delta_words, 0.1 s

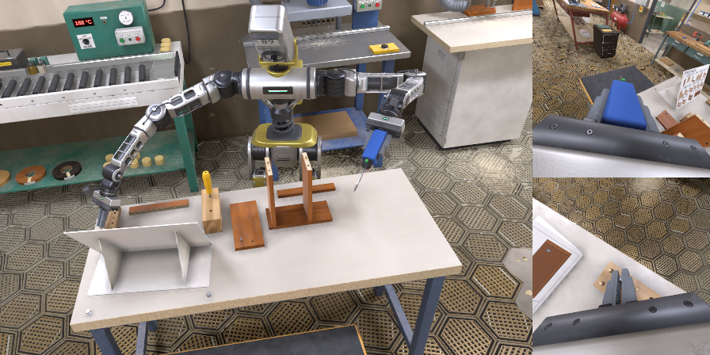R -723 1141 1224, -34 82 -45, -80 0 61, 5. L 281 788 1118, -49 41 -77, -85 -1 53, 42. Base. Camera 1194, -4 62 79, 100 7 0

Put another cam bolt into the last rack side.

R up 33 away 1 tipaway 0 close 5 L up 1 away 1 tipaway 0 close 10 B500500500
